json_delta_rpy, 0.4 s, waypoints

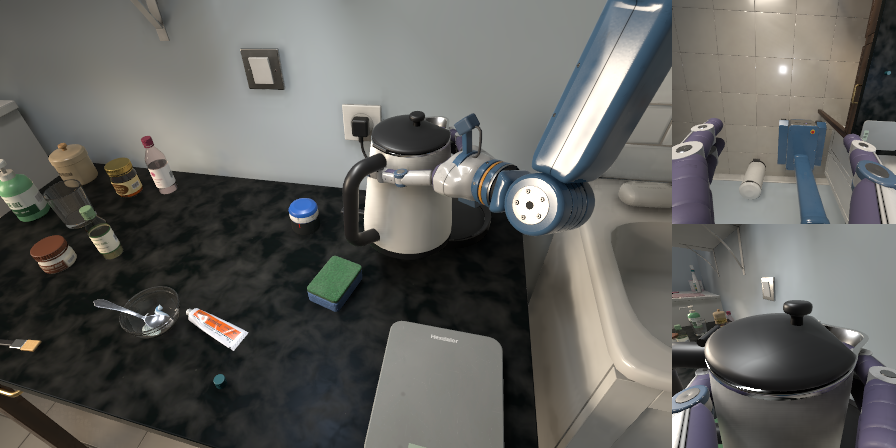R 545 -581 233, 75 -64 -18, -64 -76 6, 119, tips 0 -71 146, 12 64 147, -12 65 147. L 661 223 461, 0 0 -100, 0 -100 0, 126, tips 0 75 145, 12 -74 147, -12 -74 147. Camera 475 -30 570, 27 -71 -65, -95 -28 -9

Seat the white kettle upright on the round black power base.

{"right": {"position": {"x": -55.7, "y": -115.3, "z": -4.7}, "rotation": {"roll": 0.1, "pitch": -0.3, "yaw": -17.4}, "grip": 0.82, "thumb": {"thumb_x": 0.0, "thumb_y": 35.3, "thumb_z": 5.2}, "index": {"index_x": 0.0, "index_y": -33.6, "index_z": 1.8}, "middle": {"middle_x": 0.0, "middle_y": -33.5, "middle_z": 1.9}}, "left": {"position": {"x": -1.2, "y": 2.0, "z": 0.3}, "rotation": {"roll": -0.1, "pitch": -0.1, "yaw": 0.0}}}
